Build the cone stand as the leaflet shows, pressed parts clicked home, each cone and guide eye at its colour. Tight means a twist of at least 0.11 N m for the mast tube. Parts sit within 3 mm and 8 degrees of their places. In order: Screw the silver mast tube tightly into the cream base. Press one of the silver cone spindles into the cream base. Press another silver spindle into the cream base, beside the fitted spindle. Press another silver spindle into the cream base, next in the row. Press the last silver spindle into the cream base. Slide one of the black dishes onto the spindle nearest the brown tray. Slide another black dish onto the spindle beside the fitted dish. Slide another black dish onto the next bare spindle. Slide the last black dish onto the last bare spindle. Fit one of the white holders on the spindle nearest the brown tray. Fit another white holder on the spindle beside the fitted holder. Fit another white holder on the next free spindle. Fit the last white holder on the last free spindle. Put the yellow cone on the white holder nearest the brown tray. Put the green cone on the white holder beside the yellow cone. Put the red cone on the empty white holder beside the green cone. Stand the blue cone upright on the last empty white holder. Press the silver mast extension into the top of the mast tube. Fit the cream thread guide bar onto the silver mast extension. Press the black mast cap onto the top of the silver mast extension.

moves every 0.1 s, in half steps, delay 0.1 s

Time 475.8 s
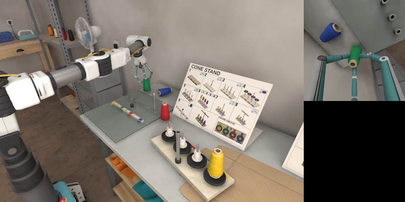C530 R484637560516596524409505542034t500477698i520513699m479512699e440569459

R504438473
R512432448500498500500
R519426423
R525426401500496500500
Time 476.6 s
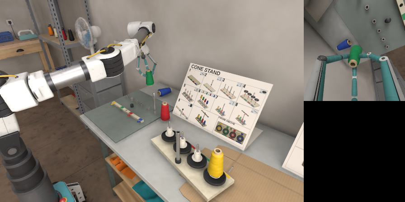C530 R492614537516596525409505540034t500476698i520512699m480512699e457560435

R530440381t500510498m513490496
R533438380
R533440380498496499500
R533444380e517480400
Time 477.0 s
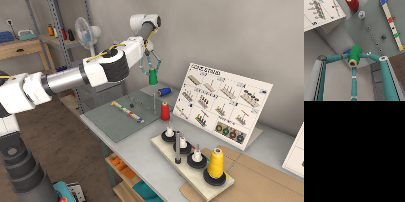C530 R498604516515596525408505539034t500476699i520512699m479511699e464557416

R533446380
R533456376497498501500i488491496m513492496
R534468374499496502500
R535484372
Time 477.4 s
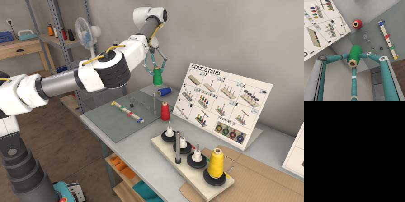C530 R504596495515596525407505537034t500476699i520511699m479511699e467554398

R537494371500496500500
R535500371
R535500371497496501500
R535500371
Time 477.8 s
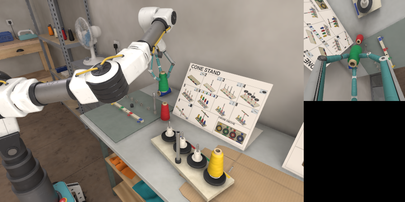C530 R511596473515596526407505535034t500476699i520511699m480511699e467556380

R535500371
R535500371498498499500
R536500369
R535498371498496499500i489490496m512491496
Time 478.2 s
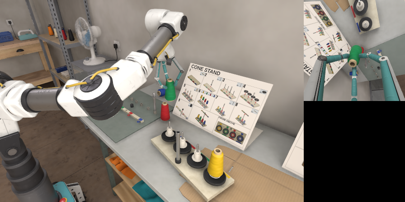C530 R518596451514596525406505534034t500476699i520511699m480511699e464559364

R535498371
R535498371
R536500369500498500500
R536500369500498500500e474506443
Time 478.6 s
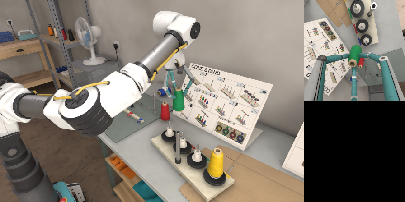C530 R525596428514596525405505532034t500475699i520511699m480511699e459561351

R537498371498496499500e473504449
R535498371
R534500374498498499500
R531504384498498499500
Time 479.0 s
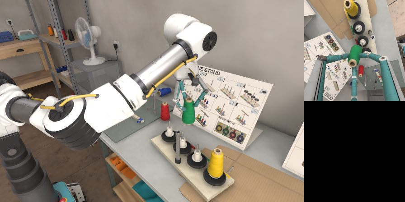C530 R533597403513596525405505530034t500475699i520511699m480511699e454563340

R528510400
R519524429
R510536456t500512497m511490496
R502536481
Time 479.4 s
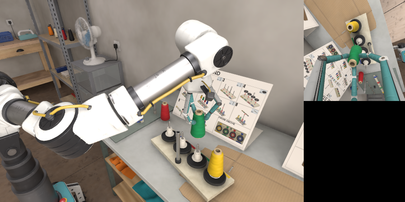C530 R537600390513596525405505529034t500475699i520511699m480511699e452563337

R499530493
R496520498
R496512500
hold
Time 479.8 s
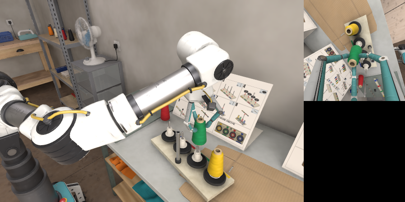C530 R537606388513596524405506529034t500475699i520511699m479511699e451565335

hold
R497496501502498501500
R497496501
hold
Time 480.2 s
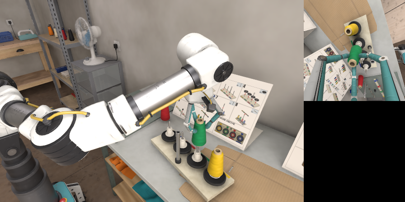C530 R537606388513596525404505529034t500475699i520511699m479511699e450565335

hold
R493506505496500500500
R492518507494500499500
R494540508
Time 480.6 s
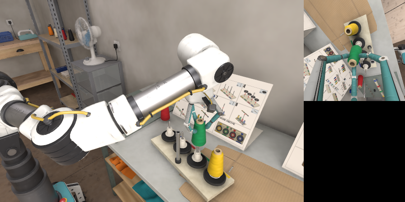C530 R537607388512596524404505529034t500475699i520511699m479511699e450565335

R496554505
R496556500
R496550500
R496540500500500500500
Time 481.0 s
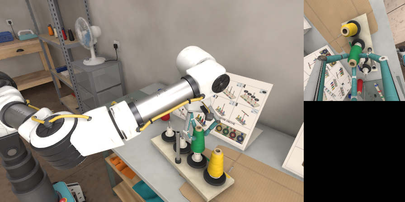C530 R537616389513597522404506529034t500475699i520511699m479511699e450567334

R496534500
R497530501
R496526500
R496518500
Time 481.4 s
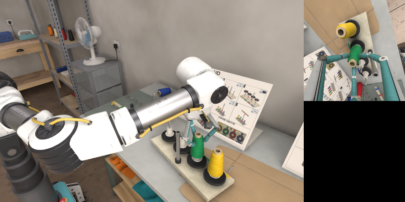C530 R537623389513597522404506529034t500475699i520511699m479511699e449569332

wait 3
Rt500509498i492493498m509493497
Rt500503499i497498499m503498499
Rt500499500i501500500m499500500
Rt500499500i501501500m499501500
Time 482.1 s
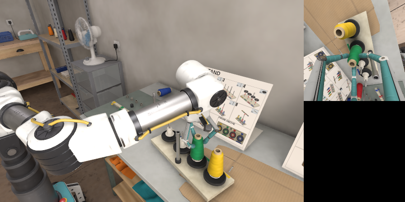C530 R537625389513597523404506529036t500474699i520511699m479511699e448569332

Rt500499500i502501500m499501500
Rt500498500i502501500m498501500
Rt500494500i506503500m495503500
Rt500494500i506504500m494504500
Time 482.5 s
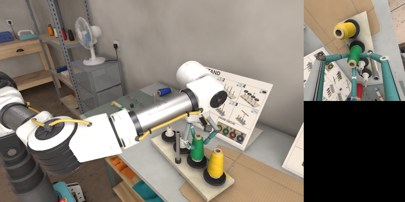C530 R537625389513597522404506529041t500472699i523513699m477512699e449569332

Rt500497500i505503500
hold
R497494501i501501500
R497478501m500501500
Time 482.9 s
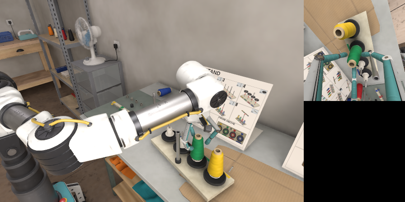C530 R537625389513597522404506529053t500467699i529516699m471516699e449569332

R497458501
R496430503t500499500
R495410506
R489410528497500501500
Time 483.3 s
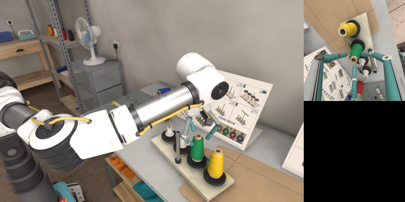C530 R537618389513597523404506529053t500467699i529517699m471517699e449568333

R482422551495500502500
R474456583491502505500e533478547
R469488607490502506500
R464506622490502506500
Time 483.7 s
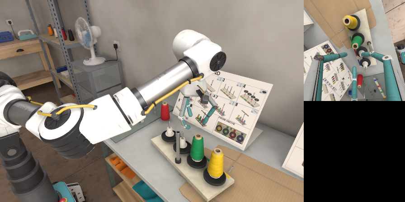C530 R534607398511597519404505529054t500466699i529517699m471517699e453565338

R461512632490500506500
R459508636491500505500
R458504638491500505500
R458502639490502506500
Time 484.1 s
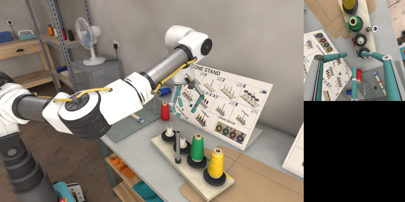C530 R528609420508599514404504529054t500466699i529517699m471517699e459563350

R458502639490502506500e536484606
R459502640490500506500
R458502638491500505500
R459502636491500505500
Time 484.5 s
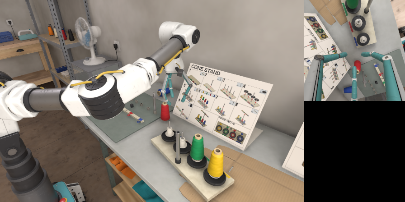C530 R521610444504600508404502530054t500466699i529517699m471517699e465560367

R460506634491502505500
R464524622491502505500
R469544602492502503500
R477560567495500502500
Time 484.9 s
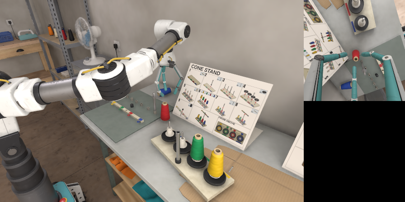C530 R514614468501600501405500530054t500466699i529517699m471517699e468559392

R486560538
R493552514
R496536505
R496524500
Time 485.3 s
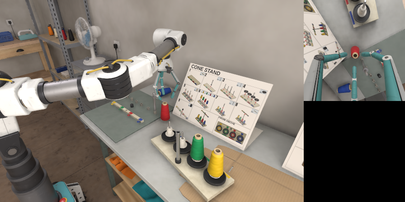C530 R513623473500600500405500530054t500466699i529517699m471517699e468563396

R496514498
hold
hold
hold
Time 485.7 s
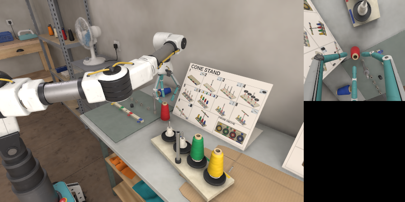C530 R513626472500600500405500530054t500466699i529517699m471517699e468564395

hold
R493510501
R491522500
R491534500
R492538498
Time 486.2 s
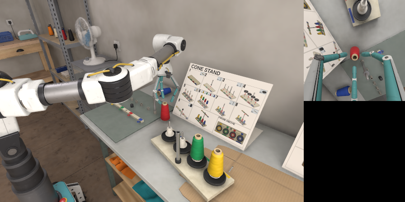C530 R512628473500600500405500530054t500466699i529517699m471517699e468565395

R494540499
R496536500
R497522501
R496508500
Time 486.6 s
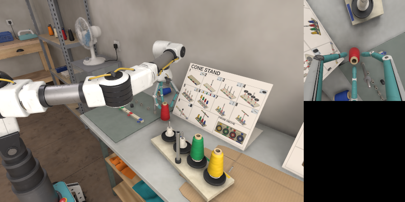C530 R512635472500600500405500530054t500466699i529517699m471517699e468569394

R496500500
hold
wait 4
R499498502
hold
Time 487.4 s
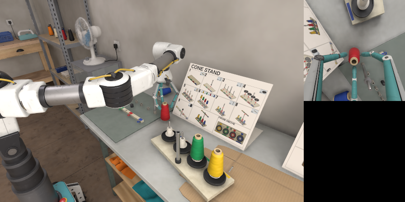C530 R512636472500600500405500530054t500466699i529517699m471517699e468569394

hold
R496496500
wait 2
Rt500502500i498499500m502499500
Rt500507500i493496500m506496500
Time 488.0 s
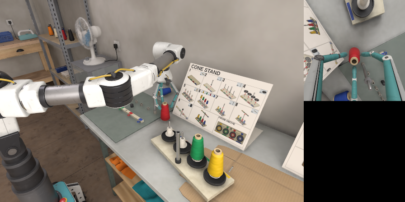C530 R512636473500600500405500530054t500466699i529517699m471517699e468569394

Rt500511500i490494500m510494500
Rt500501500i498499500m502499500
Rt500505499i493496498m508496498
Rt500510497i487493496m513493496
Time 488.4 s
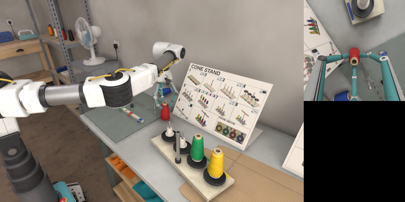C530 R512636473500600500405500530037t500475699i521512699m479512699e468569394

Rt500513497i485491496m515491496
Rt500511497i486492496m514492496
R497494501
R497480501
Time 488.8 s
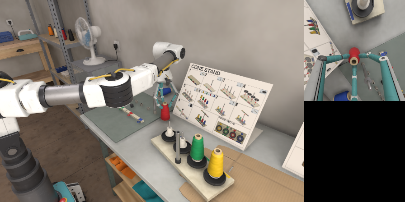C530 R512636473500600500405500530032t500477698i519511698m481511698e468569394

R498462499
R498432490t500510498
R501410479
R506396454500502500500
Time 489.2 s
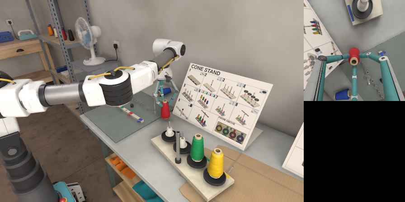C530 R512629472500600500405500530032t500477698i519511698m481511698e468565393

R511396432499504502500
R515410408499506502500
R519424391499508502500
R521436382498508499500e492476425
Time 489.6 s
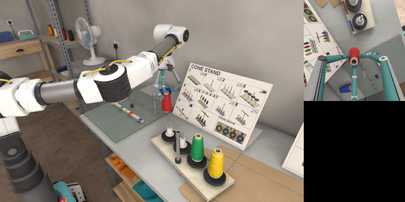C530 R514614462500600500405500532032t500477699i519511698m481511698e468560387

R523442378498508499500i486493495m514491495e488480423
R522448375498506499500e485484424
R523454373498506499500
R524460372498506499500
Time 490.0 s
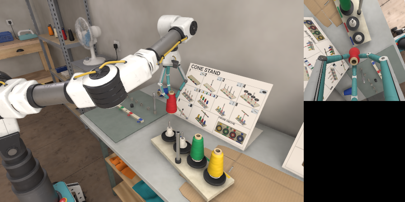C530 R519604442500600500407500536032t500477699i519511698m481511698e466557373

R523468373498508499500
R521474382
R519484396499506502500
R513502422
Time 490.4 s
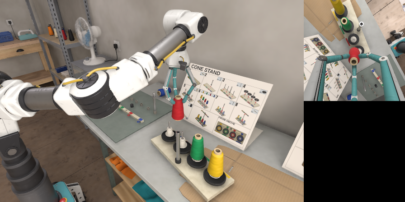C530 R523599420501600499408501540032t500477699i519511698m481511698e463556361

R507520448
R502528472498502499500
R498526490
R496518498i486494496m515492495
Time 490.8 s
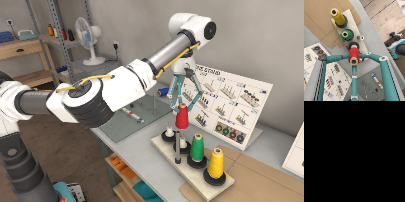C530 R526601409500600499409500542032t500477699i519511698m481511698e461558355

R496512500
hold
hold
hold
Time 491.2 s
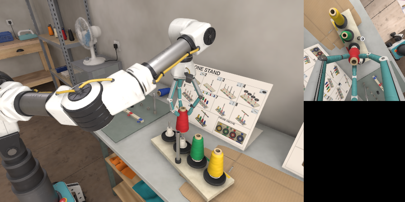C530 R526605408500600499409501542032t500477699i519511698m481511698e460559354

R496510500502500496500
R495526497
R494546495502500496500
R495558496
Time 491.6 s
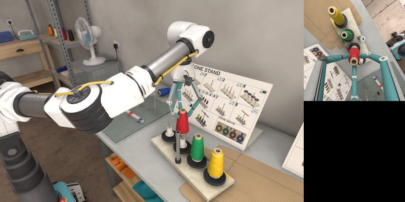C530 R526607408502600500409502542032t500477699i519511698m481511698e460560352

R496556498
R497546501
R496536500
R496532500
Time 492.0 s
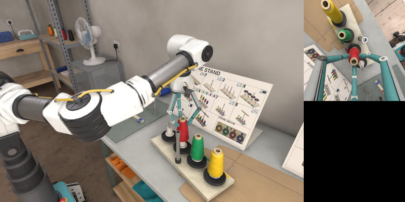C530 R526617408502600500409502542032t500477699i519511698m481511698e459564350

R496530500
R497526501
R497518501
hold
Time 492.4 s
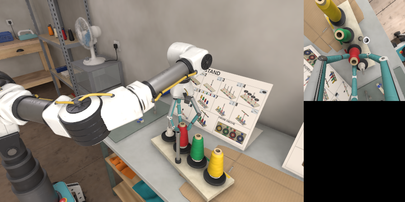C530 R526623408502600500409502542032t500477699i519511698m481511698e459566348

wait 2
Rt500507498i489495497m512494497
Rt500502499i496498499m504498499
Rt500499500i501500500m499500500
Rt500499500i501501500m499501500
